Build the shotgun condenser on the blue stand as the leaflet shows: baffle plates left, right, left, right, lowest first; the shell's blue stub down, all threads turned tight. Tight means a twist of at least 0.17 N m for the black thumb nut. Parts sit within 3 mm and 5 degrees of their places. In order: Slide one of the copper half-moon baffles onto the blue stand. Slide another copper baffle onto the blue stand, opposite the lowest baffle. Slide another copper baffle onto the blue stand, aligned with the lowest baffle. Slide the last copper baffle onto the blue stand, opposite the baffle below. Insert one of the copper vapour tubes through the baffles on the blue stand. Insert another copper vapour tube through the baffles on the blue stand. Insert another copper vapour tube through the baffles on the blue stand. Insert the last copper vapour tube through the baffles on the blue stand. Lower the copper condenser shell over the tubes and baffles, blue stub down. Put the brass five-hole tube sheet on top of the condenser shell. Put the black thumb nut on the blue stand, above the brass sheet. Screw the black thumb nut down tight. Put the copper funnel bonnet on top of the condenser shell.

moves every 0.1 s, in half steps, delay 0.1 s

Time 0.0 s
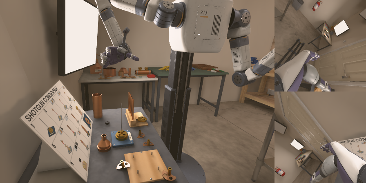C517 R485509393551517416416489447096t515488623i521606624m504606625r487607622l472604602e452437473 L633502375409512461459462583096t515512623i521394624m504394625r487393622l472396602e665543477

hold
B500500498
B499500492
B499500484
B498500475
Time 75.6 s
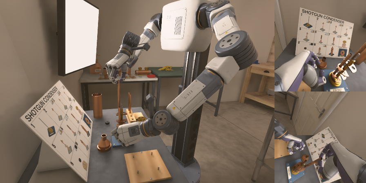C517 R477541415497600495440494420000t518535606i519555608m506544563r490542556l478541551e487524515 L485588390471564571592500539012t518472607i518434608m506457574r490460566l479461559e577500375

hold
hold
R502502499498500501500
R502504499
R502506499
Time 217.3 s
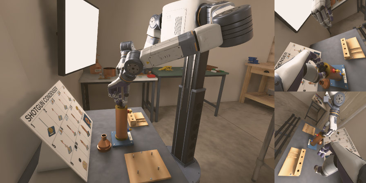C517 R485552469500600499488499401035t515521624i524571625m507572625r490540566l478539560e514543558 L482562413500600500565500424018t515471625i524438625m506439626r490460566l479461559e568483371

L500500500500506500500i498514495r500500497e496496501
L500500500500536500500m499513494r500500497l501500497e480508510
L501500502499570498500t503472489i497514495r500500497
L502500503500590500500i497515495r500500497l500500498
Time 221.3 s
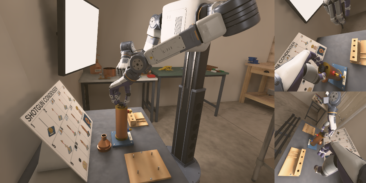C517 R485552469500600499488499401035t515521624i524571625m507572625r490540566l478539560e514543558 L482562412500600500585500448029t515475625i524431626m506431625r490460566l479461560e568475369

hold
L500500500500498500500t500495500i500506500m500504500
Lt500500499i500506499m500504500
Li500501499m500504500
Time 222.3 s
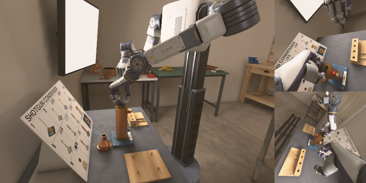C517 R485552469500600499488499401035t515521624i524571625m507572625r490540566l478539560e514543558 L482562412500600500586500448019t515472624i524437625m506439625r490460566l478461559e568475369

L501500502499522498500t502480493i498510497m500509496r500500497l501499497
L501500502499540498500r500500497l501499497e502534506
L502500503502550499500i499512497m500510496r500500497e503554510
L504500502502562499500r500500497l500500498
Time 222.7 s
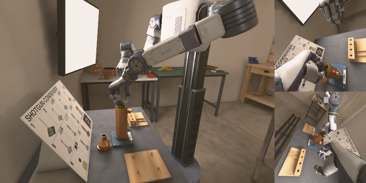C517 R485552468500600499488499401035t515521624i524571625m507572625r490540566l478539560e514543558 L482562412500600499575499433017t517470624i523437625m506440624r490460561l479460555e568481370

L504500502500578500500t499478492i498513495m499511495r500500497l500500498
L504500505501570502500t498475491i497515494m499512495l500500498
L506500505502540499500t496473490i497517494m500511495r500499498l500499498
Lt493472489i498517494
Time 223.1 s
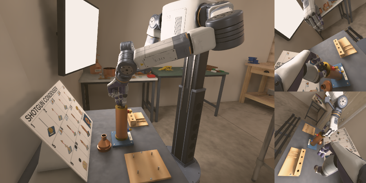C517 R484552468500600499488499401035t515521624i524571625m507572625r490540566l478539560e514543558 L481562412500600501538501407014t523469624i523437625m505444624r490460558l479460553e563487374

L507498502t491472489m501508496r499499498l500499499
Lr499499499l500499499
L508500504500506500500t490473489
L508500504498526501500
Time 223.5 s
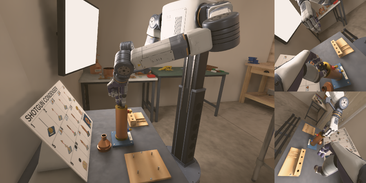C517 R484552468500600499488499401035t515521624i524571625m507572625r490540566l478539560e514543558 L481562412500600501536501407014t523469624i523437625m506443624r490458557l478458551e562487374

L508500504499542498500t488473488r500498499
L508500504499536498500
hold
Lt488473488
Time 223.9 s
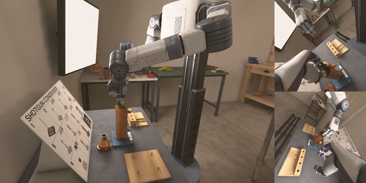C517 R484552468500600499488499401035t515521624i524571625m507572625r490540566l478539560e514543558 L481562412500600501516501401015t522469624i523437625m506443624r490457556l478458551e558488377

hold
Lt486473488
Lt495486496i499509497m500505498
Lt508500500i500501500m499500500
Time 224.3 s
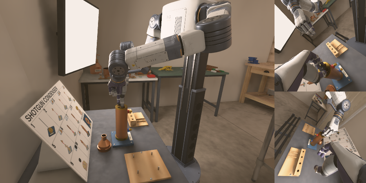C517 R484552468500600499488499401035t515521624i524571625m507572625r490540566l478539560e514543558 L481562413499600501516501401011t508466622i523437625m506443624r490457556l478458551e558488377

Lt512505501i500497500m500496500
Lt509506501i500495500m500494501
Lt507505501i500494500m501489501r500501502l500501501
Lt502504500i500496500m501490500r500500504l501503503
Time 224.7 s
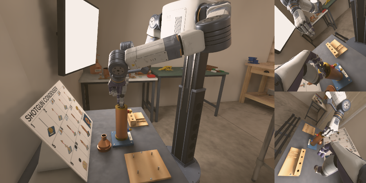C517 R485552468500600499488499401035t515521624i524571625m507572625r490540566l478539560e514543558 L482562413500600501515501401023t517474624i523434625m506438625r490457556l478458551e558488377

L499500498t499501500r500501504l500502505
Lt496499500m500498500r500503504l500501503
L499500498500478500500r500503504l500500502
L499500498499440498500r500501504l501500502
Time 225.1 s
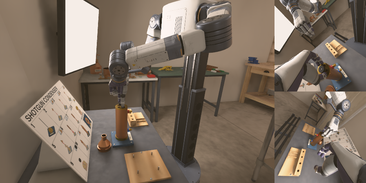C517 R485552469500600499488499401035t515521624i524571625m507572625r490540566l478539560e514543558 L482562413500600500515500401031t517476624i523431625m506430625r490459561l478461555e558488377

L499500498500418500500t499500500m500501500r500499503e555480470
L499500498501420502500r500500502l500500502
L499500498498426501500r500500502l500500502e528456477
L498500501500448500500
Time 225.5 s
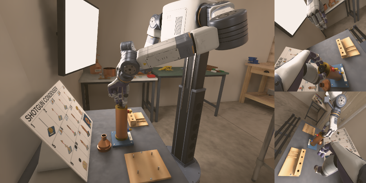C517 R485552468500600499488499401035t515521624i524571625m507572625r490540566l478539560e514543558 L482562412500600500564500423029t515475624i523431625m506431625r490460565l478461558e568482371

Ll501500501
hold
hold
hold
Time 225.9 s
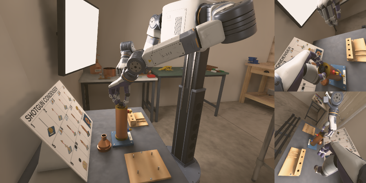C517 R485552469500600499488499401035t515521624i524571625m507572625r490540566l478539560e514543558 L482562413500600500576500435029t515475624i523431625m506431625r490460566l479461559e569480370

hold
hold
L500498500t500496500i500505500m500504500
hold
L500500500498498501500t500496500i500505500m500504500
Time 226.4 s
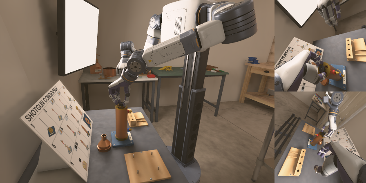C517 R485552469500600499488499401035t515521624i524571625m507572625r490540566l478539560e514543558 L482562412500600500576500435024t515473624i523434625m506434625r490460566l479461559e569480370

L500500500t500501500i500505500m500504500
L500500500500500500500i500505500m500504500
Li501500500m500504500
Li500499499m500505500
